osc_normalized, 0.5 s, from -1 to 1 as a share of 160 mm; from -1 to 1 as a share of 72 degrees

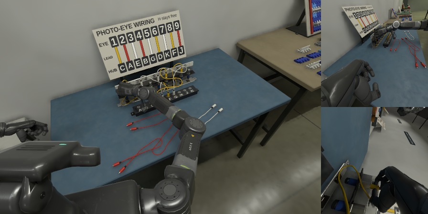R 731 -100 119, 91 14 -38, -8 98 17, 2, tips 15 34 106, 19 57 108, 7 46 63, -10 43 55, -22 42 50. L 430 269 162, -27 -39 -88, -82 57 0, 8, tips 17 -30 106, 18 -64 108, 6 -43 74, -10 -40 66, -21 -40 59. Base. Camera -78 -198 785, 67 -10 -74, -21 -98 -6

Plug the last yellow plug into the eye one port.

[-0.002, 0.008, 0.092, -0.082, -0.004, -0.002, 0.87, -0.036, -0.131, 0.064, -0.028, 0.136, 0.090, 0.000, 0.000, 0.000, 0.000, 0.000, 0.000, 0.000, 0.000, 0.000, 0.007, 0.000, -0.003, -0.001, 0.001, 0.000, 0.82, 0.000, 0.000, 0.000, 0.000, 0.000, 0.000, 0.000, 0.000, 0.000, 0.000, 0.000, 0.000, 0.000, 0.000, 0.000, 0.000, 0.000, 0.000]
